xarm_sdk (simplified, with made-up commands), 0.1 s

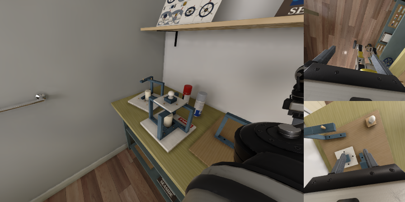R -46 -644 1064, -29 6 -95, 19 98 0, 53. L 305 263 1133, 0 0 -100, 0 -100 0, 110. Base. Head -40 33. Camera 108 -58 1363, 64 -54 -55, -65 -76 0
right.set_servo_cartesian([-46.0, -644.1, 1063.5, 179.8, -17.5, 169.1])
right.set_gripper_position(410)
left.set_servo_cartesian([304.7, 263.3, 1132.8, 180.0, -0.1, 0.0])
left.set_gripper_position(850)
base.move(0.0, 0.0, 0.0)
head.move(-40.2, 33.1)

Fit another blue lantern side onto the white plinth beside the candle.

right.set_servo_cartesian([-62.0, -653.6, 1063.6, 180.0, -15.9, 160.1])
left.set_servo_cartesian([304.7, 263.4, 1132.7, 180.0, -0.1, 0.0])
base.move(0.2, 0.0, 0.0)
